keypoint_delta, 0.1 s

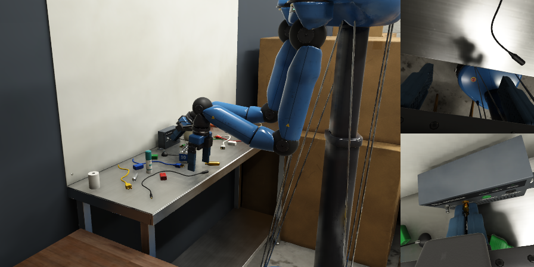R -130 554 1809, -66 74 13, 49 29 82, 8. L -7 525 1372, -7 100 4, 52 0 85, 94. Base. Camera 606, 0 28 96, 100 0 0

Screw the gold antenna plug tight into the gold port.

R514516522477469463468477446 L499500500500501500500501500 B500500500
